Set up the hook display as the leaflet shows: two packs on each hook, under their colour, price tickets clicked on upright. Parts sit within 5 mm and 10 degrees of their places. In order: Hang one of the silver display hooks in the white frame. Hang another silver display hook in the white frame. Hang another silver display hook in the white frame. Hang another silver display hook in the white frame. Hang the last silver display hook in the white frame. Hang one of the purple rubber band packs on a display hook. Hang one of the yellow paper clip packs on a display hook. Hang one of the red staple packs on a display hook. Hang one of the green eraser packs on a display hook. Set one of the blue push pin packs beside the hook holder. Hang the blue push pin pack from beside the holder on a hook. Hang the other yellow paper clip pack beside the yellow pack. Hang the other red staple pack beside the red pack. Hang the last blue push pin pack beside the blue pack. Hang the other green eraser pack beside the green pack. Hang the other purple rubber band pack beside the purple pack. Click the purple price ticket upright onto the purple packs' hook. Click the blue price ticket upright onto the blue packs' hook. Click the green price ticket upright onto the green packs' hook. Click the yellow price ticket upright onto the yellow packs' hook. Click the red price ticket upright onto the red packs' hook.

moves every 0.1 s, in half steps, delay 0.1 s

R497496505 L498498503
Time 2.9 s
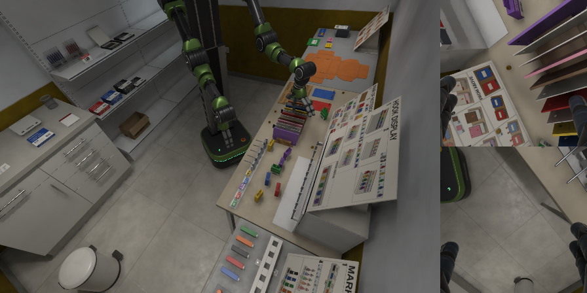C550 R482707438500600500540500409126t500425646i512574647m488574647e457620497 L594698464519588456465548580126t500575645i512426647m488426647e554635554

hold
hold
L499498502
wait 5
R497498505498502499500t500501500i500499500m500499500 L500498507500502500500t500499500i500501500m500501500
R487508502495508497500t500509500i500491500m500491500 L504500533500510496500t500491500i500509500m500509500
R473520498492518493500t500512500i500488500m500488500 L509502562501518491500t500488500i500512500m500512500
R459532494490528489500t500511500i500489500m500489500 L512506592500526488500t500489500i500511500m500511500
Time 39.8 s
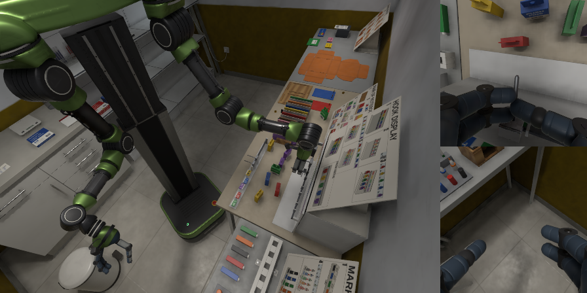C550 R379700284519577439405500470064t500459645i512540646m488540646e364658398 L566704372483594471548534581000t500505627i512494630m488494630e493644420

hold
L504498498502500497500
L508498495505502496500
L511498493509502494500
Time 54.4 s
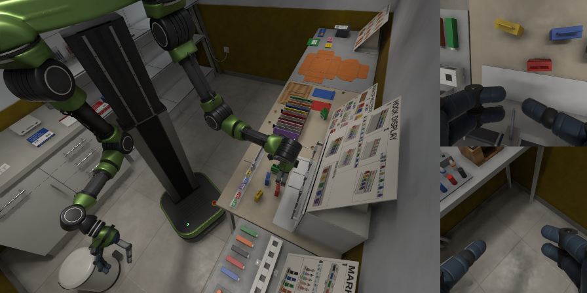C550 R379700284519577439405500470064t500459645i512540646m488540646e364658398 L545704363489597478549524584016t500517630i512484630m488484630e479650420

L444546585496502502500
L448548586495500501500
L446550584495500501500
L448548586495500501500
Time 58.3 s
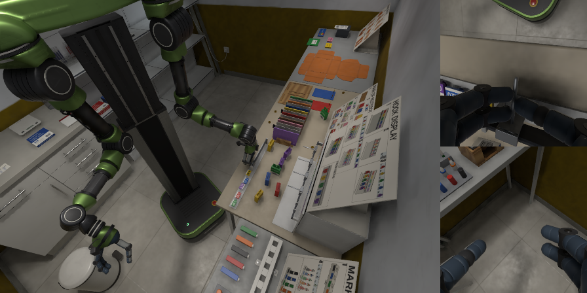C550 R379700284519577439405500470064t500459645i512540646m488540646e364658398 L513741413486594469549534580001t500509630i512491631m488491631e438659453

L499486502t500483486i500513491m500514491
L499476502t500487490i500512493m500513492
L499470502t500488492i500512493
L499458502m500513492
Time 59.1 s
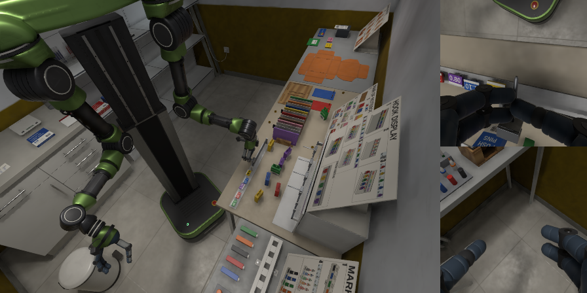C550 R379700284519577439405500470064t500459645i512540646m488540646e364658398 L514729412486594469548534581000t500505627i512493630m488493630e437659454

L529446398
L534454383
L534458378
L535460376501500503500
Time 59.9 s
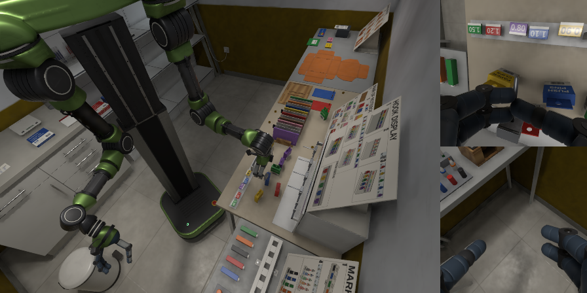C550 R379700284519577439405500470064t500459645i512540646m488540646e364658398 L525714374485594470548533581000t500505627i512493630m488493630e460658437

L534458378
L538460380
L546464385500500500500
L557470399
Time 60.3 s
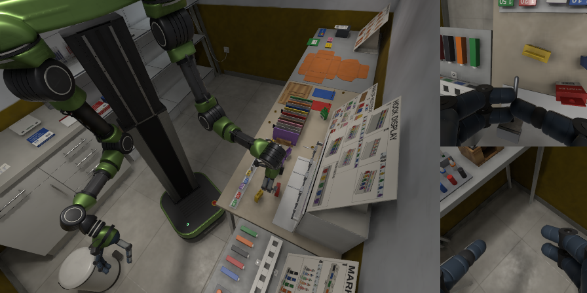C550 R379700284519577439405500470064t500459645i512540646m488540646e364658398 L531707353484594470548534581000t500505627i512493630m488493630e472653422

L565478416
L563486438
L554492460
L537496478
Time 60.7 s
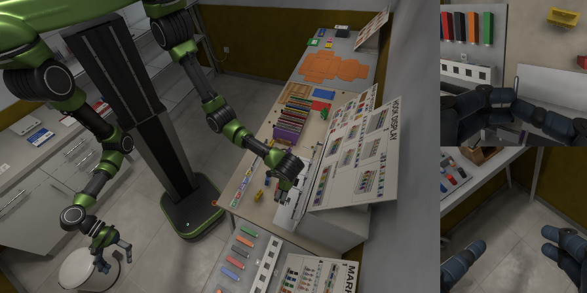C550 R379700284519577439405500470064t500459645i512540646m488540646e364658398 L541704338484594471548533581000t500505627i512493630m488493630e484643407

Lt500489493i500513490
L505498499500500500500
L499498502
hold
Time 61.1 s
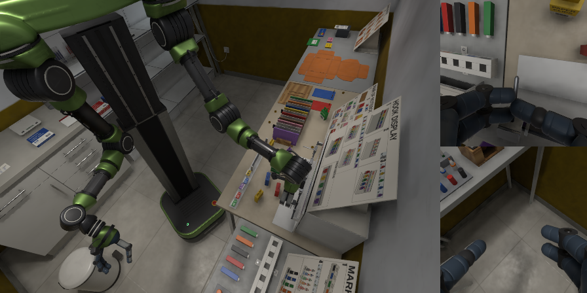C550 R379700284519577439405500470064t500459645i512540646m488540646e364658398 L545704336483594471548534581000t500505627i512493630m488493630e488639403

hold
L503498499502500497500
L508496495505500496500
L511496493508500495500
L511496493509500494500t500489494m500514489
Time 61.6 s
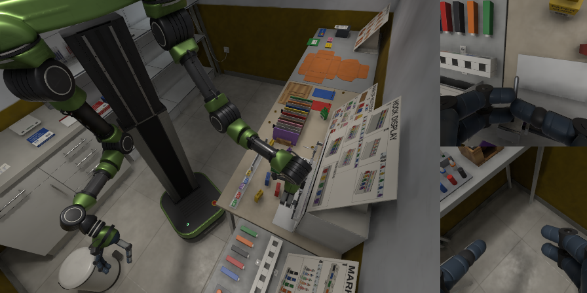C550 R379700284519577439405500470064t500459645i512540646m488540646e364658398 L545704336484595472548532582000t500505627i512493630m488493630e489638402

L509502496509500494500
L507506497
L504510500504500498500
L502512501
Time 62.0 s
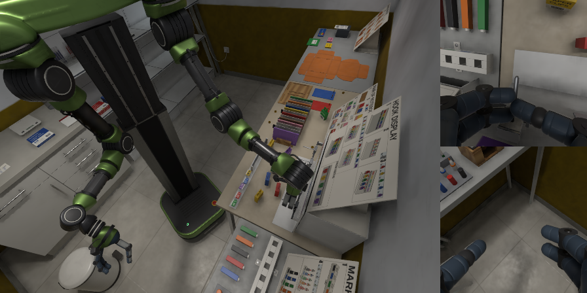C550 R379700284519577439405500470064t500459645i512540646m488540646e364658398 L548705335487596476549527583000t500505627i512493630m488493630e490635399

L501516503
L499520502
L499520502
L499516502t500490495i500514489m500514488
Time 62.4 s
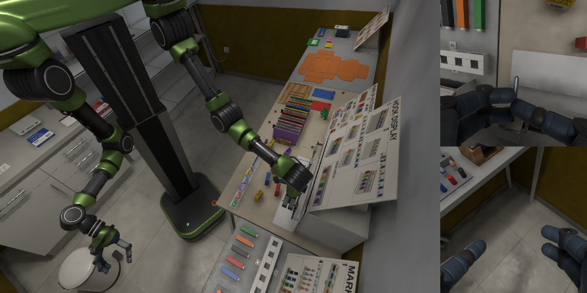C550 R379700284519577439405500470064t500459645i512540646m488540646e364658398 L548707335488597477549526583000t500505627i512493630m488493630e491634398

L499510502
hold
hold
hold
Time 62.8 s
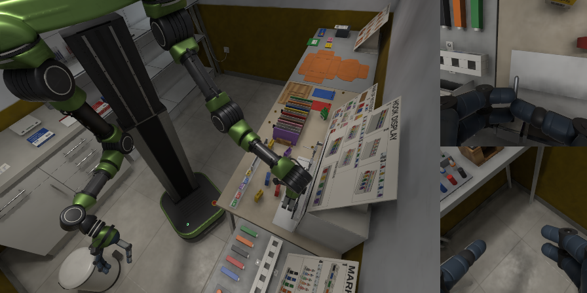C550 R379700284519577439405500470064t500459645i512540646m488540646e364658398 L548710335488597477549526583000t500505627i512493630m488493630e491633398

Lt500493497i500511492m500511491
Lt500497499i500504497m500504497
Lt500501500i500499500m500499500
Lt500502500i500498500m500498500
Lt500504500i500496500m500496500
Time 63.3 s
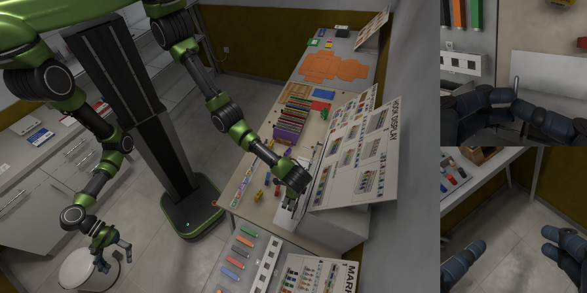C550 R379700284519577439405500470064t500459645i512540646m488540646e364658398 L548710335488597477549526583000t500506628i512493630m488493630e491633398

Lt500505500i500495500m500495500
Lt500508501i500493500m500493500
Lt500507501
Lt500506502
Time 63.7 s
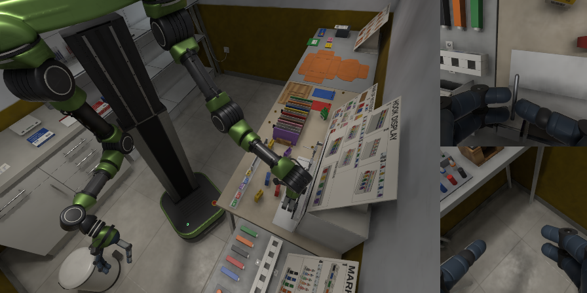C550 R379700284519577439405500470064t500459645i512540646m488540646e364658398 L548710335488597477549526583006t500511628i512488630m488488630e491633398

Lt500503501
L496496502
L494486506
L488472509
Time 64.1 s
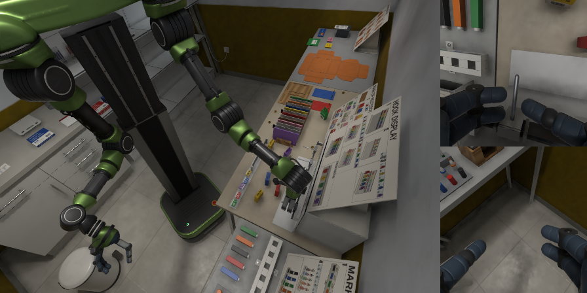C550 R379700284519577439405500470064t500459645i512540646m488540646e364658398 L548710335488597477549526583015t500517629i512485630m488485630e491633398

L472464518m500499500
L453462528
L427470543
L407478553
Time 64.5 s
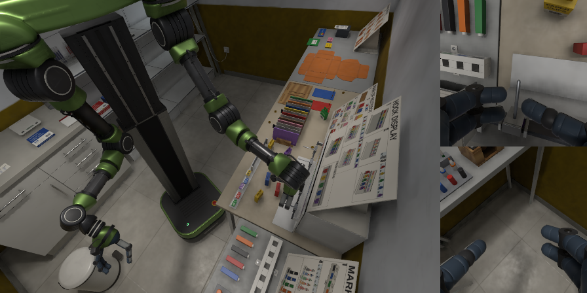C550 R379700284519577439405500470064t500459645i512540646m488540646e364658398 L544705337488597477549526583015t500517629i512485630m488484630e487639402

L402486558
L406490555
L425492543
L443494533
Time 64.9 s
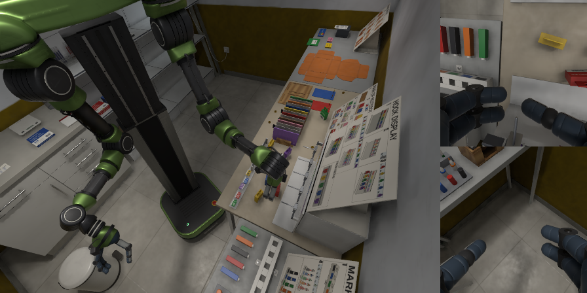C550 R379700284519577439405500470064t500459645i512540646m488540646e364658398 L529702346488597477549526583015t500517629i512485630m488484630e475649413

L467496520
hold
hold
hold
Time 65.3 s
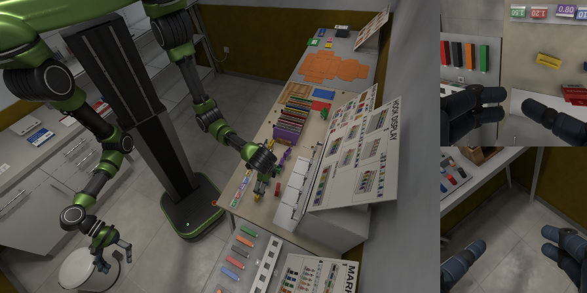C550 R379700284519577439405500470064t500459645i512540646m488540646e364658398 L522701350488597477549526583015t500517629i512485630m488484630e470652418

Lt500501501i500499501m500500501
Lt500508507i500493507m500493507
Lt500525516i500475516m500476516
Lt500545517i500460517m500461517
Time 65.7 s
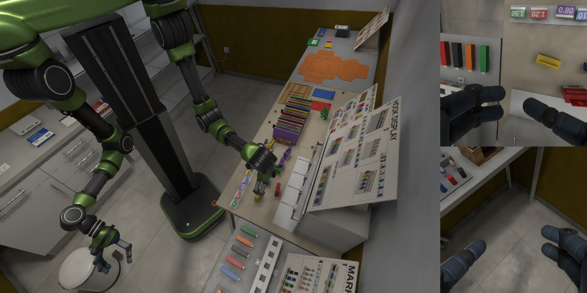C550 R379700284519577439405500470064t500459645i512540646m488540646e364658398 L522701350488597477549526583023t500521633i512481634m488480634e470652418

Lt500547510i500454510m500454510
Lt500532502
Lt500518497i500481498m500481498
Li500490498m500490498
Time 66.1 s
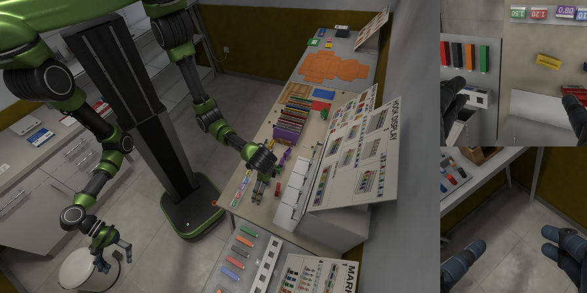C550 R379700284519577439405500470064t500459645i512540646m488540646e364658398 L522701350488597477549526583119t500569647i512434648m488433649e470652418

hold
L500498504t500497500i500503499m500502499
L503502514496492502500t500488500i500511500m500511500
L511504525492482505500t500488500i500511500
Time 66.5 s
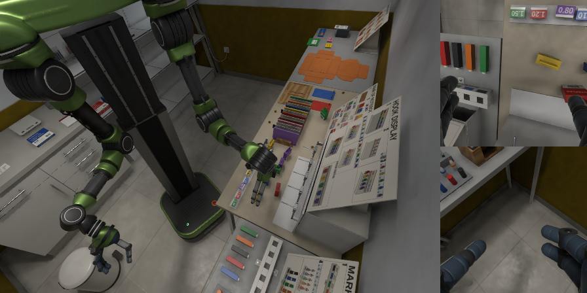C550 R379700284519577439405500470064t500459645i512540646m488540646e364658398 L522701350488597477549526583125t500572646i512430647m488429647e470652418

L517508538489472510500t500489499i500511499m500510499
L522510548487464511500t500489499i500511499m500510499
L526512553486460512500t500488500i500511500m500511500
L527512556484458511500t500487500i500512500m500512500
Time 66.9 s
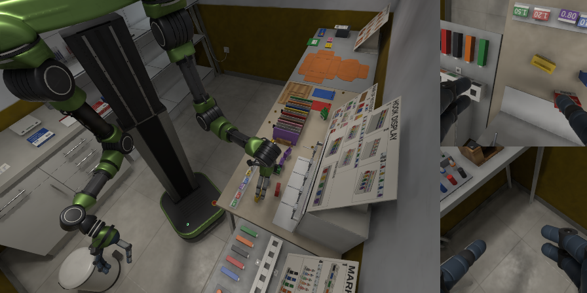C550 R379700284519577439405500470064t500459645i512540646m488540646e364658398 L525703356487594469534533588096t500557645i512445646m488444647e470654422

L525510555484458511500t500487500i500513500m500512500
L523512554486458512500t500495500m500512500
L523512554486456512500t500495500i500505500m500505500
L523512554486456512500t500499500i500501500m500501500
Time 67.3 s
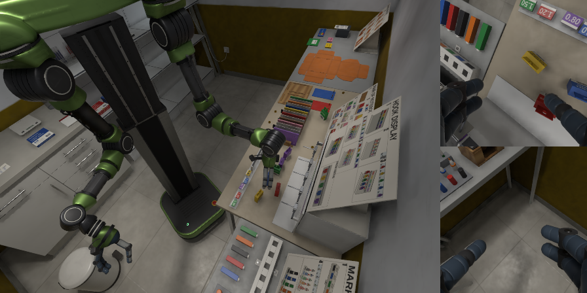C550 R379700284519577439405500470064t500459645i512540646m488540646e364658398 L529705365490590458509543590070t500545645i512458646m488457647e469656429

L523512554486456512500t500491500i500506500m500504500
L524510552486458512500t500497500i500502500m500502500
L523512551487458513500t500491499i500507499m500508499
L523512551487458513500t500502500i500499500m500501500
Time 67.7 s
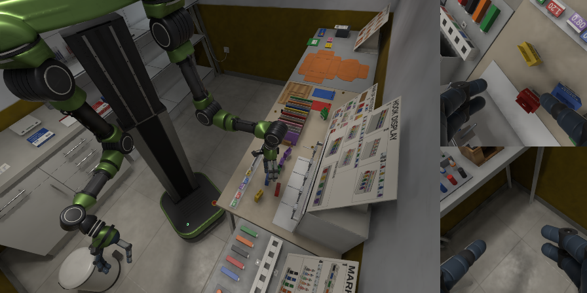C550 R379700284519577439405500470064t500459645i512540646m488540646e364658398 L534707373495585448482550585062t500539645i512461646m488460647e468657434

L521512550487456513500
L521512550487456513500
L521510550487456513500m500498500
L521510550487458513500
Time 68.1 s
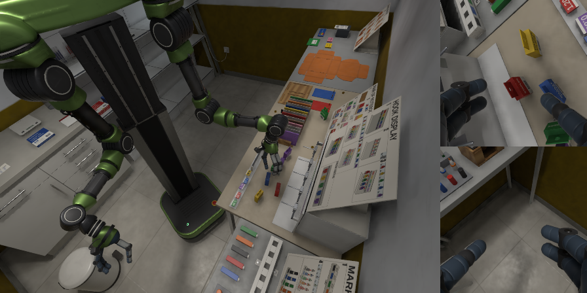C550 R379700284519577439405500470064t500459645i512540646m488540646e364658398 L538709381503581442458554573063t500541645i512461646m488461647e466658439

L521510550489458514500
L521510550489458514500
L522510548489456514500
L522510548489456514500
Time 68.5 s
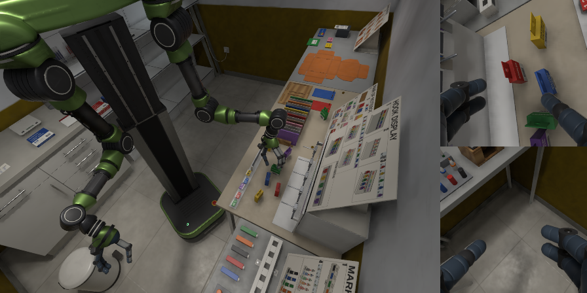C550 R379700284519577439405500470064t500459645i512540646m488540646e364658398 L542711389511578438437554556064t500541645i512461646m488460647e465658442

L520512547489456514500
L520512547489458514500
L520510547488458516500
L520510547488458516500
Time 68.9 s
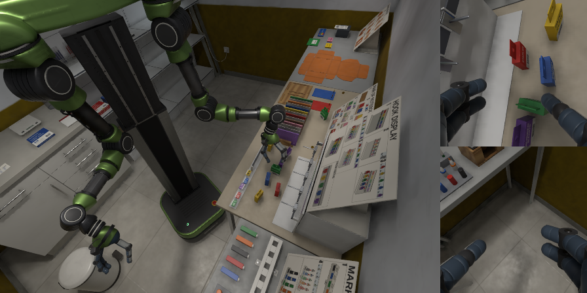C550 R379700284519577439405500470064t500459645i512540646m488540646e364658398 L546713397520575437421550534064t500541645i512461646m488460647e464658444

L520510547488458516500
L520510547488458516500
L520510547488458516500
L519510546487458518500
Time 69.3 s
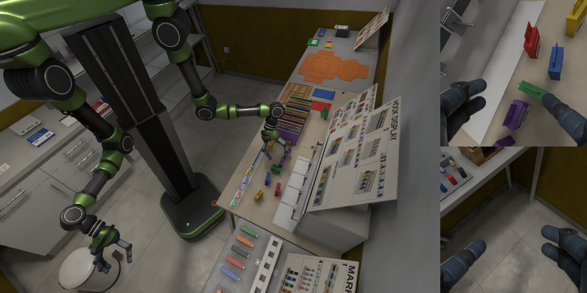C550 R379700284519577439405500470064t500459645i512540646m488540646e364658398 L550715405529573438411544510064t500541645i512461646m488460647e464658446

L520510545487458518500
L520510545485460517500
L520510545485460517500
L520508545485462517500
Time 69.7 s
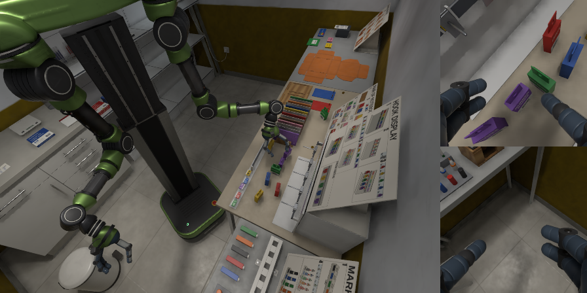C550 R379700284519577439405500470064t500459645i512540646m488540646e364658398 L554717413536571440407534484064t500541645i512461646m488460647e465658447

L521508543487462518500
L519508542487464518500
L518508539488464516500
L518508539486466515500
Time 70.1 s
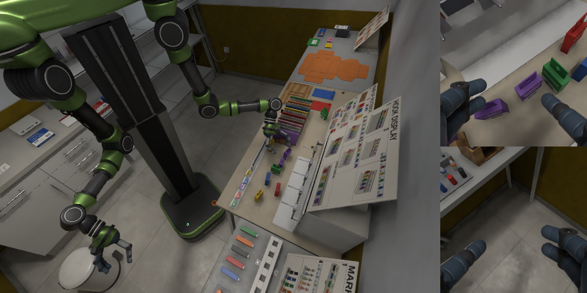C550 R379700284519577439405500470064t500459645i512540646m488540646e364658398 L558718420541571443410522462064t500541645i512461646m488460647e466658449

L517508538486466515500
L517508538485468517500
L515506537486468515500
L514506534486470515500
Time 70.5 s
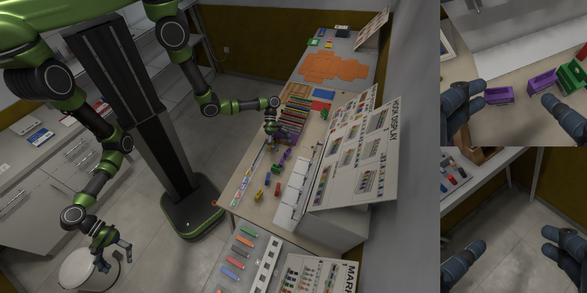C550 R379700284519577439405500470064t500459645i512540646m488540646e364658398 L561720426545571446418510444064t500541645i512461646m488460647e468658451

L511504528490476513500
L510504522492482509500
hold
L500500507
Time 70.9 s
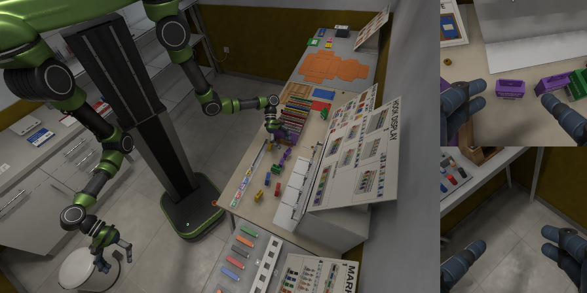C550 R379700284519577439405500470064t500459645i512540646m488540646e364658398 L564721431548571448426500433064t500541645i512461646m488460647e470657452

L498498503500498500500
hold
hold
hold
L499518497t500497500i500502500m500502500
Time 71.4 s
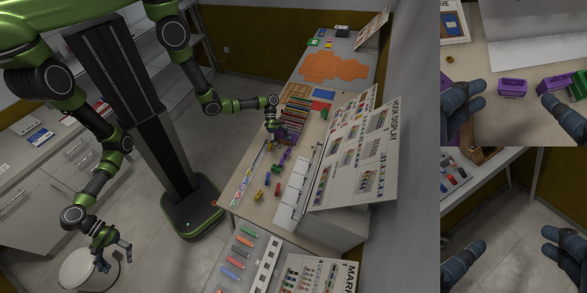C550 R379700284519577439405500470064t500459645i512540646m488540646e364658398 L564721431548571448427500432064t500541645i512461646m488460647e470657453

L502538497t500488498i500509499m500509499
L507550492501500498500t500496500i500503500m500503500
L511546490t500486498i500511499m500511499
L513536487t500504501i500497501m500498501
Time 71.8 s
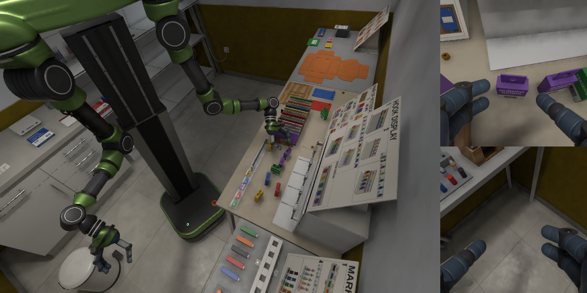C550 R379700284519577439405500470064t500459645i512540646m488540646e364658398 L564726431548571448427500432051t500534645i512466646m488465646e472657453

L512530484
L516524482t500508501
L516524482
L515520483
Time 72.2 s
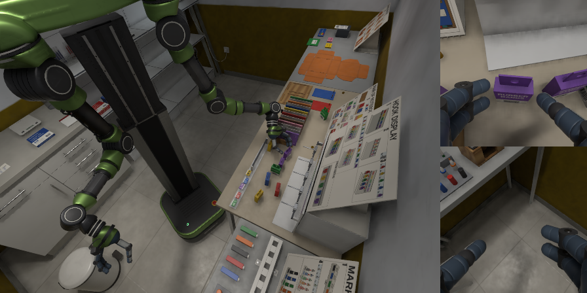C550 R379700284519577439405500470064t500459645i512540646m488540646e364658398 L567732428549571448427500432055t500537645i512464647m488464647e477655453

L511518486
hold
L502504497
hold
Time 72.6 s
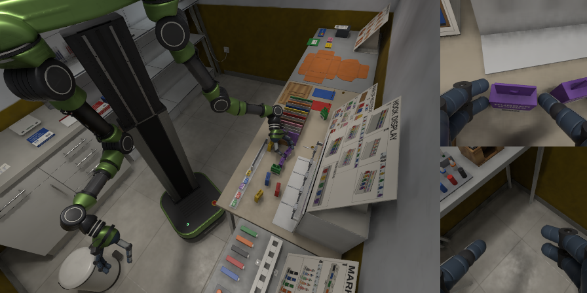C550 R379700284519577439405499470064t500459645i512540646m488540646e364658398 L570736425549571449427500432057t500538645i512463647m488463647e481654453

hold
hold
Lt500495500i500505500m500505500
hold
Lt500495500i500505500m500506500
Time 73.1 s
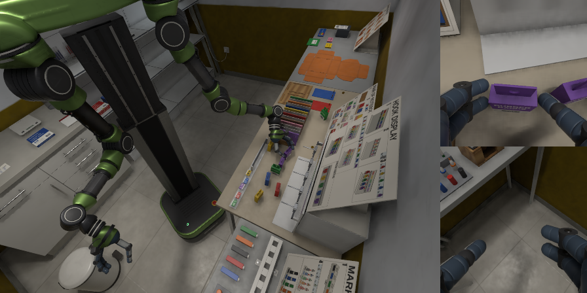C550 R379700284519577439405500470064t500459645i512540646m488540646e364658398 L570736425549571449427501432056t500537645i512464647m488464647e481654453

Lt500495500i500506500m500506500
Lt500495500i500506500m500506500
Lt500499500i500501500m500501500
Lt500493498i500505498m500505498
Lt500487496i500509497m500510497
Lt500482495i500513496m500514496
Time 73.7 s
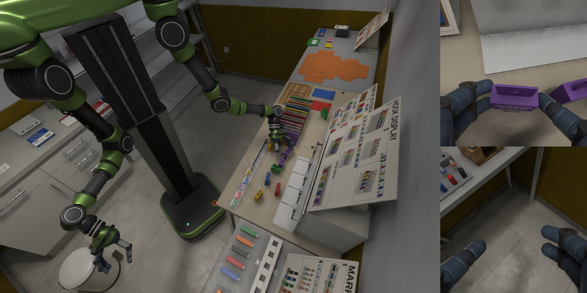C550 R379700284519577439405500470064t500459645i512540646m488540646e364658398 L570736425549571449427501432046t500532645i512469647m488469647e481654453

Lt500484496i500513497
L499490502t500484496m500514497
L499476502
L497452501
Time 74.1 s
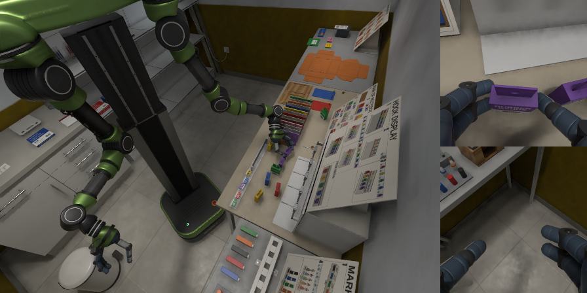C550 R379700284519577439405499470064t500459645i512540646m488540646e364658398 L570735425549571449427501432044t500531645i512469646m488470646e481654453

L497428501
L497404501500498500500
L497386501500496500500
L492380490498492499500
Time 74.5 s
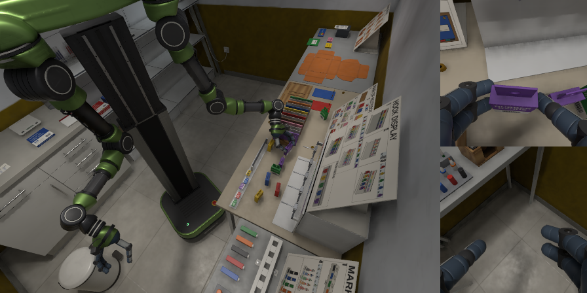C550 R379700284519577439405499470064t500459645i512540646m488540646e364658398 L570723425549571449428501431044t500531645i512469646m488470646e476656452

L484380472498490499500
L469402444498490499500
L455434416498490499500
L442468395498490499500
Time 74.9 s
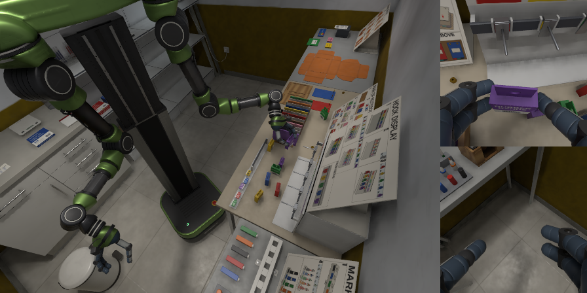C550 R379700284519577439405499470064t500459645i512540646m488540646e364658398 L567705420552571452431501427044t500531645i512469646m488470646e466658450

L438488385498492499500
L436494382498492499500
L438496383498492499500
L438498383497492501500
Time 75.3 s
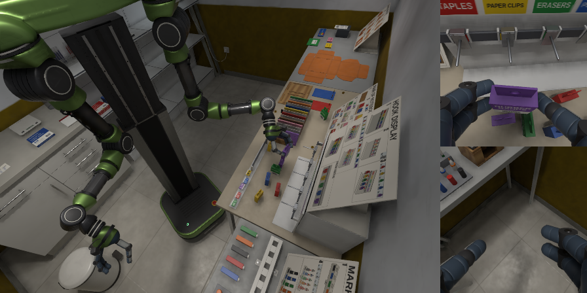C550 R379700284519577439405499470064t500459645i512540646m488540646e364658398 L557702401554571455436501423044t500531645i512469646m488470646e454659447

L438500383497492501500
L438500383497492501500
L438500383498492499500
L438498383498492499500
